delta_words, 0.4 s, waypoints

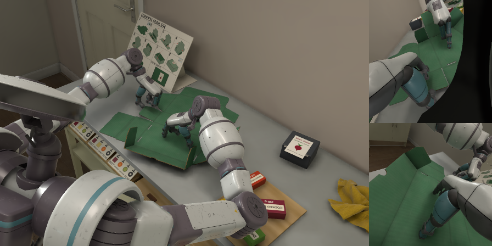R -10 1042 1155, -1 100 0, -82 -1 57, 84, tips 20 -15 151, 20 126 153, 9 54 91. L -144 1040 1372, -9 98 -14, -94 -4 34, 8, tips 23 -23 137, 30 -52 80, 7 -50 80. Base. Camera 1059, 1 63 77, 100 -2 0

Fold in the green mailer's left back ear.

R right 2 down 27 tipnear 1 close 4t501504501i501500500m500500500 L right 29 up 30 near 11 tipaway 0 close 6t501495497i500500500m500500500 B500500500
